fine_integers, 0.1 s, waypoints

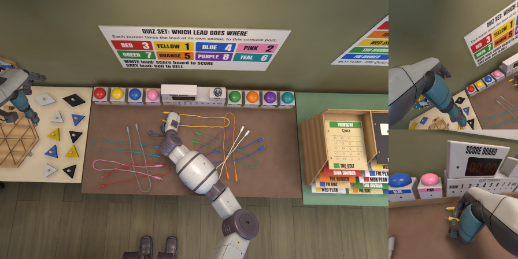R 860 -102 15, 19 38 -90, 89 -46 -1, 0, tips 24 42 133, 27 68 135, 9 54 86. L 797 239 530, 0 0 -100, -100 0 0, 83, tips 21 14 152, 22 -126 154, 8 -54 93. Base. Camera 550 -255 1236, 22 0 -98, 2 -100 1
86030,-10229,1464,-24412,-14820,-5477,0,2446,4248,13283,2746,6793,13513,855,5388,8595,79714,23888,53047,22198,-22225,17,8335,2149,1379,15185,2183,-12554,15407,819,-5438,9271,0,0,0

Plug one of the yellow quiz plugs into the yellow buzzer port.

84540,-10767,3763,-24413,-14830,-5451,0,2470,4648,13123,2748,6487,13386,855,5388,8195,79678,23923,53044,22207,-22227,11,8343,2153,1362,15191,2166,-12954,15253,819,-5381,9313,-2,-11,3
